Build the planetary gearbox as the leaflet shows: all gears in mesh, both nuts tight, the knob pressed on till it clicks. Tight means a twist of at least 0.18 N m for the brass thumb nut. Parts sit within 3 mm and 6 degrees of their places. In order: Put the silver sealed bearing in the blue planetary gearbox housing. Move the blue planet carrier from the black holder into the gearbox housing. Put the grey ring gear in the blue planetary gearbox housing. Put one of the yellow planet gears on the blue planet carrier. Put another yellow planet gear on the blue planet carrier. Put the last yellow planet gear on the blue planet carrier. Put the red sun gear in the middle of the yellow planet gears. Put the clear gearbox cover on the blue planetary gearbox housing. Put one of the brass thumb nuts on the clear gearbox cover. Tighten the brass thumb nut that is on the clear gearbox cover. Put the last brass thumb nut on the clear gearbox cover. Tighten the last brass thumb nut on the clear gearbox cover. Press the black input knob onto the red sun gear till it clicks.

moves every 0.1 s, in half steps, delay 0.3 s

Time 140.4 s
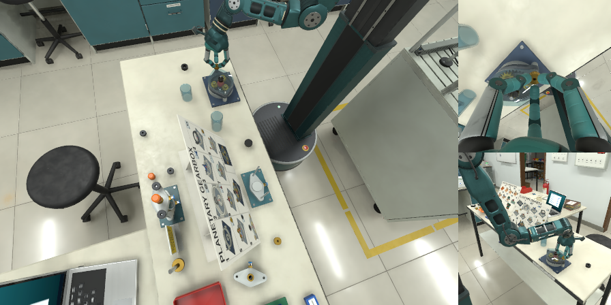C567 R498671427500600500569499573014t500485653i513508652m486508653e575612432

R499500501500388500500
R500498500500388500500
R500500500500390500500
R499504499500416500500
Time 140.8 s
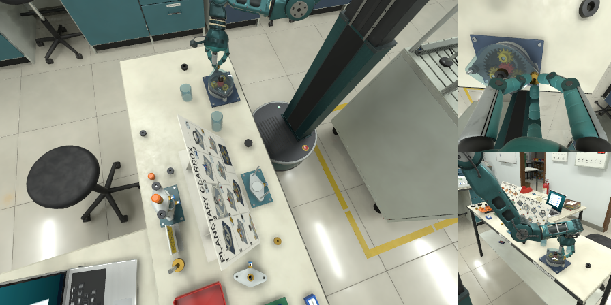C567 R497671428499600500495500600014t500485653i513508652m487508653e562606435

R499514499500460497500
R500516500501518499500
R500512500500570500500
R500512500500602500500
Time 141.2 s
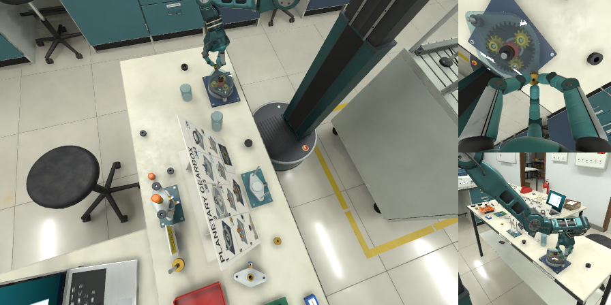C567 R497672428500600500441500581014t500485653i513508652m487508652e551598434

R499512499500614500500
R499512499499616501500
R499512499499616501500
R499512499499614501500m499500501
